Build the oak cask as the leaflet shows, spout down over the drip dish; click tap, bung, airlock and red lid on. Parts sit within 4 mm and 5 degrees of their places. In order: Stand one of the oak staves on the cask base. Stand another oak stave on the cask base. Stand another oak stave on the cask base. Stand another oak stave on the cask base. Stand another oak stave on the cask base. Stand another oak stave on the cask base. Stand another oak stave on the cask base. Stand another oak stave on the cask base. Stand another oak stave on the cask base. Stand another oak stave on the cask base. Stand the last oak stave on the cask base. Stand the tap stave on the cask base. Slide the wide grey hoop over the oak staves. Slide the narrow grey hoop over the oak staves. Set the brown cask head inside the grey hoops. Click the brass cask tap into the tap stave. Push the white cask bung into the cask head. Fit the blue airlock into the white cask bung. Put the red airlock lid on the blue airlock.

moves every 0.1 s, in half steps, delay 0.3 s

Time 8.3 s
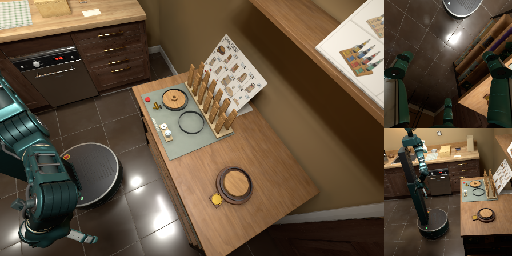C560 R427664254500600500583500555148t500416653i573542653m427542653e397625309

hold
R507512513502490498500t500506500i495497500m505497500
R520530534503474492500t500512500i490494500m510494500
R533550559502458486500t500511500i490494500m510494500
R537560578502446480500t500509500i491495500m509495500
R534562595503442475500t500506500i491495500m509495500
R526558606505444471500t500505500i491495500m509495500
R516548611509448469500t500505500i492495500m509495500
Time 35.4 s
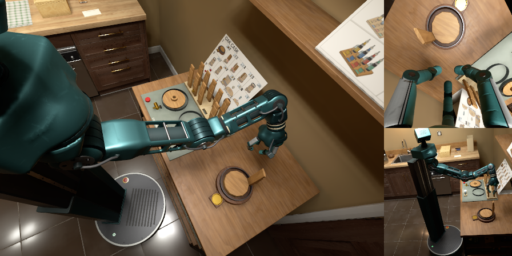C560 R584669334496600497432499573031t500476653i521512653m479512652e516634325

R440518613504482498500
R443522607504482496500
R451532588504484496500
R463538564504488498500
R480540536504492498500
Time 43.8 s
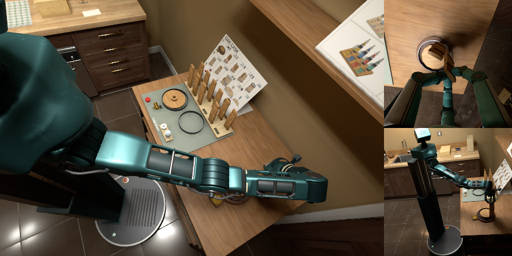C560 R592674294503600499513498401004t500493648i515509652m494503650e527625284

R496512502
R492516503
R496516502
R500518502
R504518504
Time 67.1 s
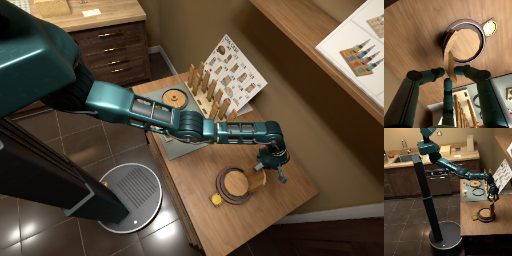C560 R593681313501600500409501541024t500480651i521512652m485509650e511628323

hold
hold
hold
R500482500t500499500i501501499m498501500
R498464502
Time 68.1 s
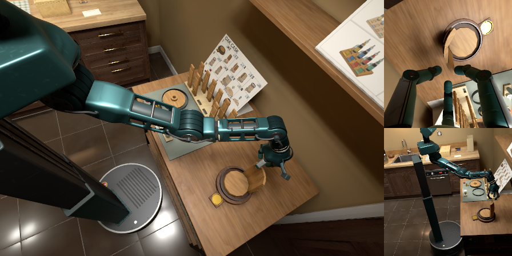C560 R593674315501600501408500540031t500476652i521512652m479512652e511628324

R467492618511476511500
R465498621511476509500
R465502619511476507500
R462504617511474505500
R460504617510474503500
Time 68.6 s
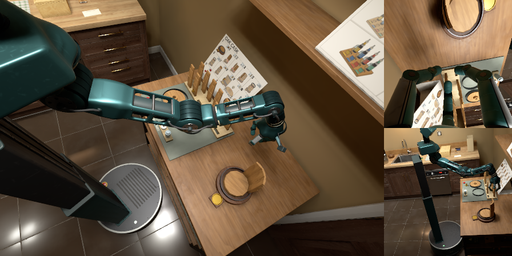C560 R585669344492599508403490521031t500476652i521512652m479512652e510629336

R458504617512474501500
R456504617512474501500
R456504615512474499500
R454504616514474496500
R452504614513474495500
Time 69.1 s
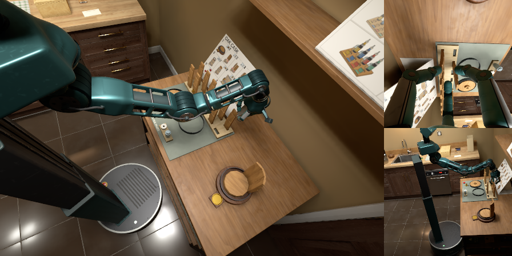C560 R574670375487598515401487496031t500476652i521512652m479512652e505634349

R450506614513474495500
R450506612515476492500
R450510612517476490500
R449514606517478490500
R450522598515480490500
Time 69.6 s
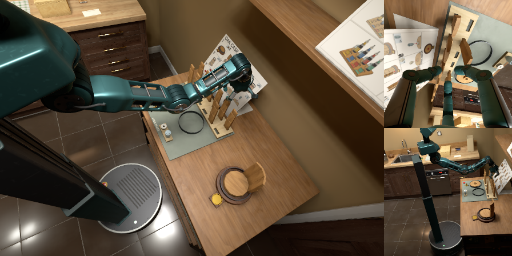C560 R563671403487597522404493474031t500476652i521512652m479512652e499638358

R460530579513484493500
R472538555510488495500
R485540530506494495500
R493538513504496498500
R498532502
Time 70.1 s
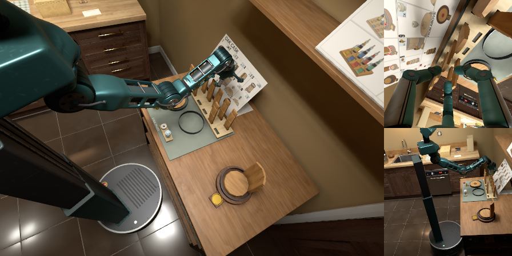C560 R550677429490594532410505457032t500476652i521512652m479512652e489645367

R500526500
R500518500
R500510500
R500504500
hold
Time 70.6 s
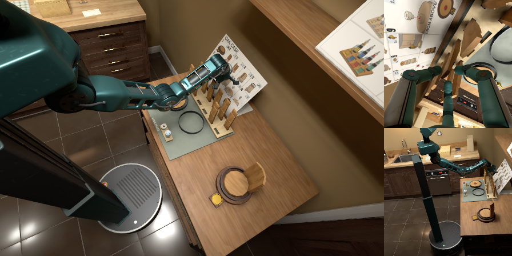C560 R549685430490594533411507455032t500476652i521512652m479512652e487648366

hold
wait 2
R500500500t500505500i497498500m503498500
hold
Rt500505500i497498500
Rt500505500i497498500m503498500
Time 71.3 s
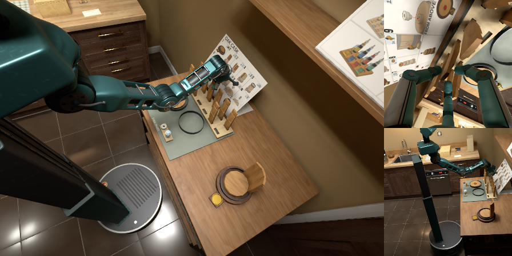C560 R549686430490594534411507455031t500476652i521512652m479512652e487648366

Rt500505500i497498500m503498500
Rt500505500i497498500m503498500
Rt500505500i496498500m503498500
Rt500503500i496498500m503498500
Rt500504498i495497498m505497498
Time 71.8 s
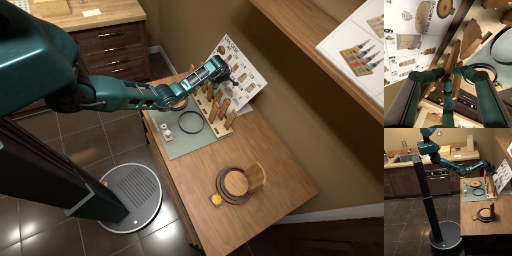C560 R549686430490594534411507455019t500485652i516509652m484509652e487648366

Rt500514492i483490490m517490490
Rt500523485i473485480m527485480
Rt500526483i472484478m527484479
Rt500528481i476486481m523487482
Rt500530481i482489486m516490487
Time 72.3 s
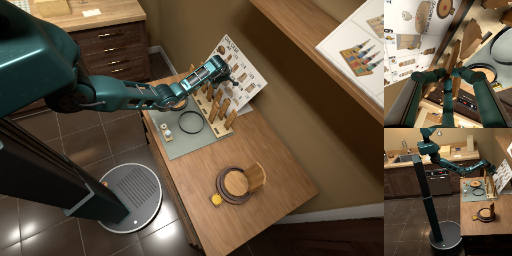C560 R549686430490594533411507455008t500486653i510506650m490506650e487648366

Ri483488487m516489488
Ri484488487m515489488
Ri484487487m515488488
R498492498i484487487m514488488
R493478495i485486487m514487488
R489464493i485486487m514487488
R485458494500502500500t500531480i486485487m513486488
R488444497500504498500i486485487m513486488
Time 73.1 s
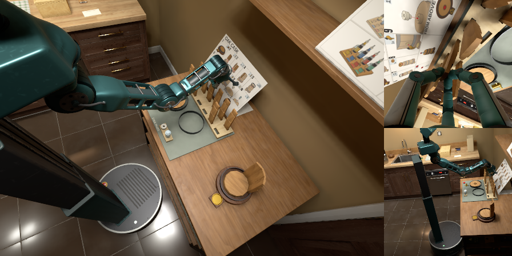C560 R549685430490594533411506455004t500483653i507504648m494504648e487648366

R492424501501508494500i487485487m512485488
R503400506503516492500i487484488m512485489
R511384507503522492500i487484488m511485489
R518376500505528491500i488484488m511485489
R527376487505536491500t500532479i488484488m510485489
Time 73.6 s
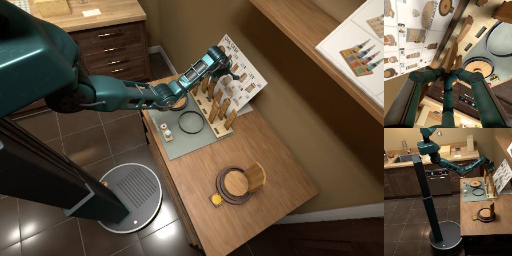C560 R547672429494594534410509458004t500484653i507504648m494504648e486648367

R532386464505546493500i489484488m510485490
R537402436504554500500i489484489m509484490
R542428409501562506500i490483489m509484491
R547456392499566510500i490483489m508484491
R546480382499566512500t500532478i491483489m508484491
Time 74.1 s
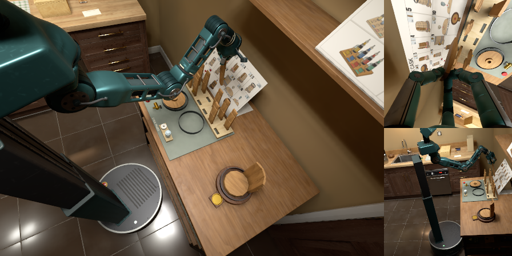C560 R553641427511592538402518487004t500484653i507504648m494504648e491637373

R545496378501566512500i491483489m507484491
R543508377501566510500i492483490m507484491
R539518377501566510500i492483490m506484492
R537530379501564508500i493482490m506484492
R538540383499562508500t500533478i493482490m505483492
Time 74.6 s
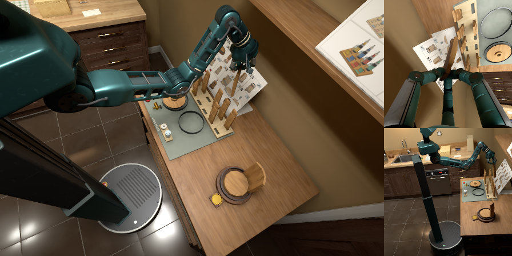C560 R566630396525593528413509548004t500484653i507504648m494504648e500629366

R536554387499560508500i493482491m505483493
R533562394499558506500i494482491m505483493
R529570396498558504500i494482491m505483493
R525574399498558502500t500533477i494482491m505483492
R521576399500558500500i494482491m505483492
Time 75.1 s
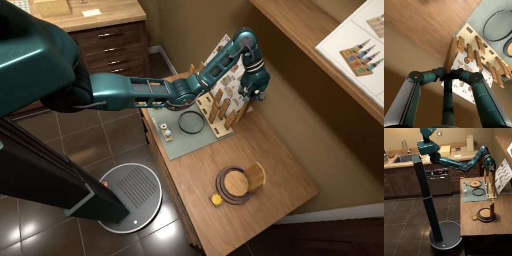C560 R575639368529594515448503585004t500484653i507504648m494504648e504630357

R517578400500556500500i494482491m505483492
R511576402500556498500i494482491m505483492
R508572407502554496500i494482491m504483492
R503562421502548496500i494482491m504483492
R499546440502538496500i494482491m504483493
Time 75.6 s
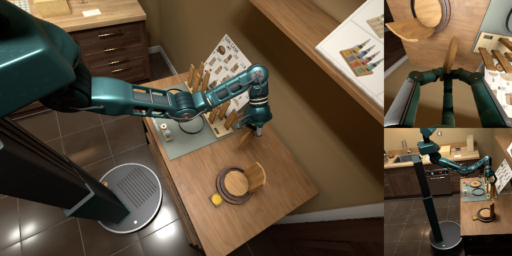C560 R581658341531595499497502600004t500484652i507504648m494504648e506634345

R496528462500526496500i494482491m504483493
R496516480500514498500i494482491m504483493
R499506492500506498500i494482491m504483493
Ri494482491m504483493
Ri494482491m504483493
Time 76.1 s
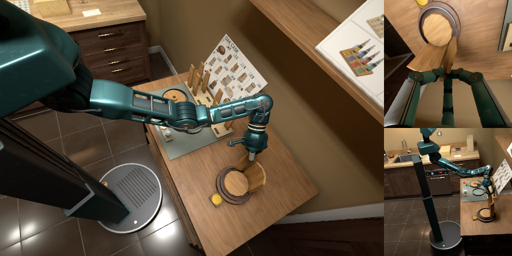C560 R582673321531594488535500594004t500484652i507504648m494504648e507635337

R500500500i494482491m504483493
Ri494482491m504483493
Ri494482491m504483493
Ri494482491m504483493
Ri494482491m504483493
Ri494482491m504483493
R504500500502500500500i494482491m504483493
R514502498506500497500i494482491m504483493
R516504496508500497500i494482491m504483493
